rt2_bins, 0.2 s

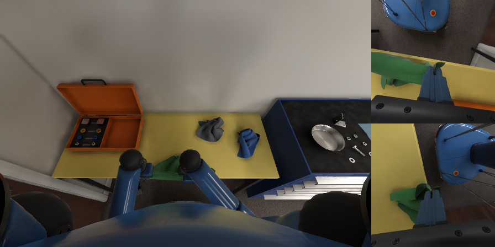R 280 -14 146, 1 0 -100, -100 0 -1, 2. L 280 185 146, 0 -1 -100, 0 100 -1, 3. Base. Head 0 57. Camera 99 0 887, 54 0 -84, 0 -100 0

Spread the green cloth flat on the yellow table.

0 117 128 127 128 128 128 255 117 128 127 128 128 128 244 128 128 128 128 128
